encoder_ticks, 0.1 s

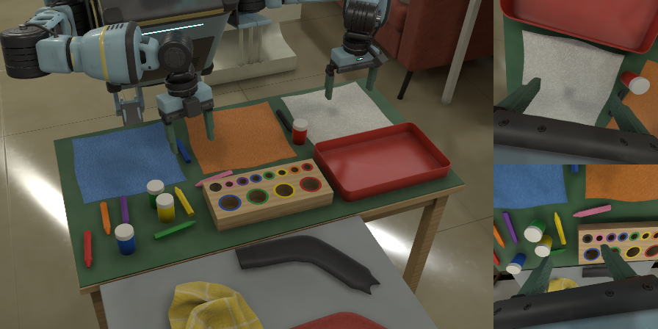R joints 143 23 -94 95 -84 84 -117, 557 -60 921, 22 5 -98, -17 99 2, 79. L joints 142 75 -95 114 98 -98 39, 448 396 884, 0 0 -100, 0 -100 0, 110. Torso joints 278. Base. Camera 1518 -304 1731, -70 27 -67, 35 94 1
3675,2307,974,3129,1090,3008,712,79,3661,2903,965,3347,3169,931,2497,110,278,0,0,2048

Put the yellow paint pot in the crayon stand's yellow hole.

3647,2381,950,3184,1008,2937,655,71,3661,2903,965,3347,3168,930,2497,110,278,0,0,2048
